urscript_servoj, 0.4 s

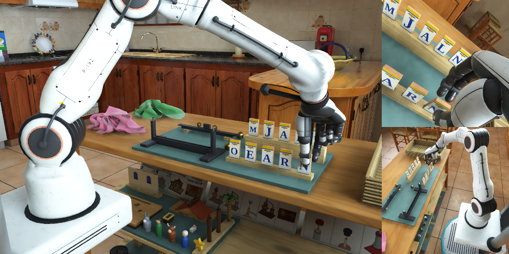R joints 52 28 90 28 52 -92, 549 -444 75, 0 -1 -100, 100 -1 0, 26, tips 21 43 176, 33 90 177, 9 90 178, -14 57 94, -31 55 84. Torso joints 395. Camera -351 -650 425, 79 54 -29, 56 -83 -1
servoj([0.9158, 0.4946, 1.5733, 0.4958, 0.9086, -1.6103])
rq_move(206)
set_thumb([0.021, 0.043, 0.176])
set_index([0.033, 0.090, 0.177])
set_middle([0.009, 0.090, 0.178])
set_ring([-0.014, 0.057, 0.094])
set_little([-0.031, 0.055, 0.084])
set_torso([0.395])

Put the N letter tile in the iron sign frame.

rq_move(227)
set_thumb([0.021, 0.049, 0.176])
set_index([0.033, 0.085, 0.178])
set_middle([0.009, 0.084, 0.178])
set_ring([-0.014, 0.057, 0.093])
set_little([-0.030, 0.055, 0.084])
